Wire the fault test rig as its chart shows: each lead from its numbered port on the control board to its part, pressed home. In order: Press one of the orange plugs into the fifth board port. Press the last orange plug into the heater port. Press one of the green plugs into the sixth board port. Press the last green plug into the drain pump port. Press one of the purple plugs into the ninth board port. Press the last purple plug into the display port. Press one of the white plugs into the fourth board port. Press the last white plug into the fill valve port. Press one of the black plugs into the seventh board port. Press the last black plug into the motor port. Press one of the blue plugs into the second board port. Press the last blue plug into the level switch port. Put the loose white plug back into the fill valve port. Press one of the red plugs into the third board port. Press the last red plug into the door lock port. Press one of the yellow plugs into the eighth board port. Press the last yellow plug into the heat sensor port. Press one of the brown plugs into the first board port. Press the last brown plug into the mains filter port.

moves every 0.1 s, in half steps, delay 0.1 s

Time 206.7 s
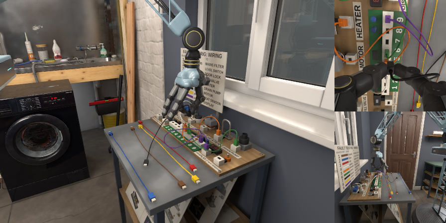C522 R519584443496600498411496455005t500485675i530606671m500514678r470598675e437436449

R508578486
R504556491
R501528496
R498510499500500500500
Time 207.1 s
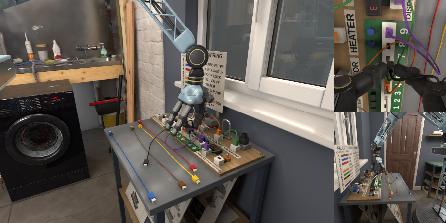C522 R520596441496600498411496455005t500485675i530606671m500514678r470598675e442444449

hold
R500500500
hold
R500500500
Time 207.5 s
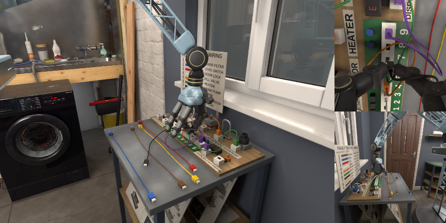C522 R520596441496600498411495455005t500485675i530606671m500514678r470598675e442445449

R502506501502498501500
R506512502
R504516501502498501500
R502516501
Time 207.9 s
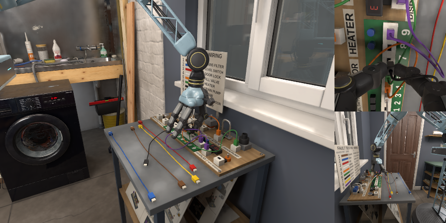C522 R521598441495600499411495454005t500485675i530606671m500514678r470598675e444447449

R500518500
R500520500
R498522499
R498526499
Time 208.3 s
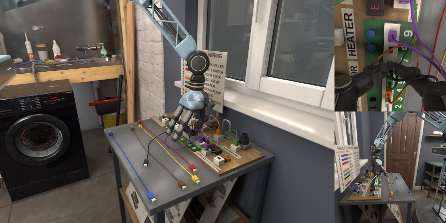C522 R521601441495600499411495454005t500486675i530606671m500514677r470598675e445448449

R497524500
hold
hold
hold
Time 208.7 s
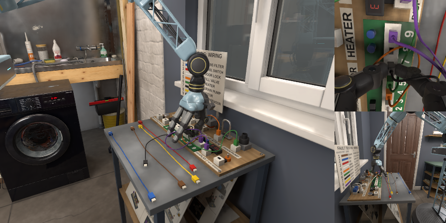C522 R521602441495600499411495454005t500486674i530606671m500515677r470598675e445449449

R500506500t500518492i500501499m500471486r500499500
R500498500t500515494i500502499m500476489
R500498500t500509496i500505496m500483492r500507496
R500498500t500499499i500510493m500496498r500517490
Rt500491501i500516488m500506501r500522486
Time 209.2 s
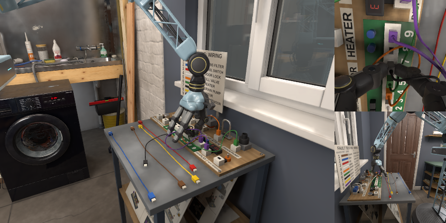C522 R521602441495600499411495454007t500485675i530606671m500515677r470604672e445449449

Rt500490501m500508501r500520486
Rt500490501m500508501r500513490
Rt500495500m500507500r500507494
Rt500499500i500505496
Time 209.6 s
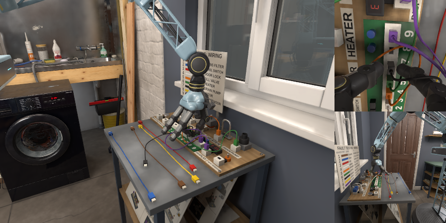C522 R521601441495600499411495454024t500475676i530618663m500522678r470624658e445449449

R500496500i500505496
R500474500i500505496
R503446500i500504496e486462492
R503416500m500500501e476444489
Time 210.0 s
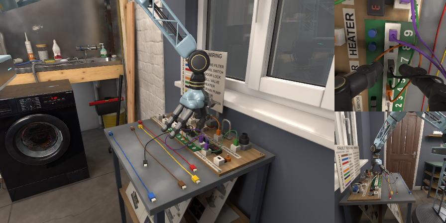C522 R521596442495600499411495454026t500476676i530623659m500525678r470623658e443445448

R501400498t500501500e467436491
R494402495m500496500
R483418490500502500500t500503499i500503497m500495498r500500499
R458456476t500501500i500504496m500498499r500501498
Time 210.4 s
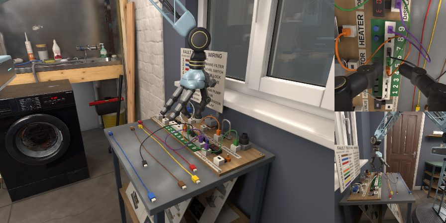C522 R520577440496600500411496454022t500477676i530620661m500522678r470623659e436431446

R433490463501502498500m500498500
R414514451500504497500t500503499i500502498m500495499r500501499
R407524448500504497500i500499501r500499501
R405536447500504497500t500499500i500505495m500501500r500505495
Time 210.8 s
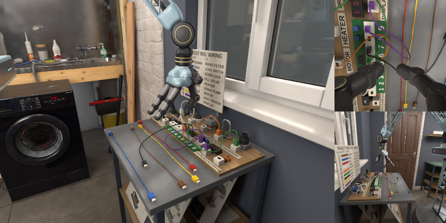C522 R503578431498600500410498456016t500479675i530618663m500518677r470618663e430421443

R409544448t500499501i500508493m500503501r500505496e502474467
R414552448500502500500t500498501i500505496
R417558451500502500500i500505496m500501501r500505496
R419562452i500502498r500505496
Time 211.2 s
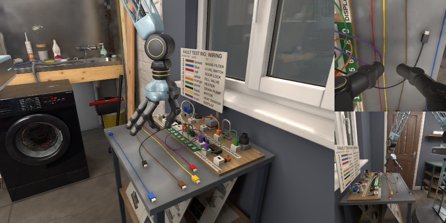C522 R485588421500600500409500458020t500477676i530623658m500521678r470622660e432418435

R425560454r500503497
R439550462500500500500i500502498
R456536472r500502498
R475518486
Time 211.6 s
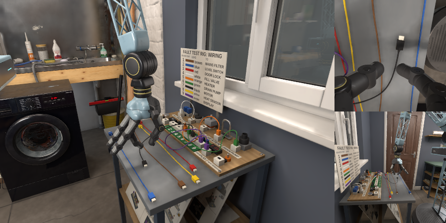C522 R472599413500600500409500458020t500477676i530622659m500521678r470622660e441419423

Rr500504496
hold
hold
R502518484500508500500
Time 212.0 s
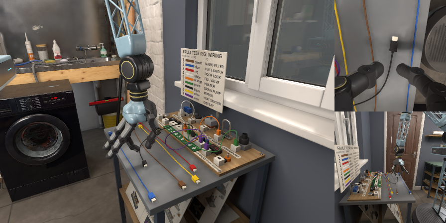C522 R471600412500600500409500458020t500477676i530623659m500521678r470622659e441419422

R504534471500516500500r500504496
R504542471500514500500
R503538482500508500500
R499534494
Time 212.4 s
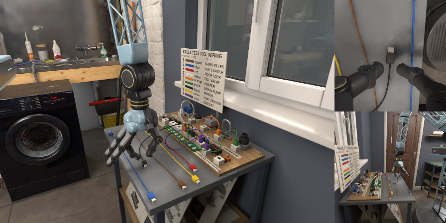C522 R472607407500600500406500466020t500477676i530623659m500521678r470622660e447424417

R500530497500502500500
R500518500
hold
Rt500502501i500502498m500497500r500503497
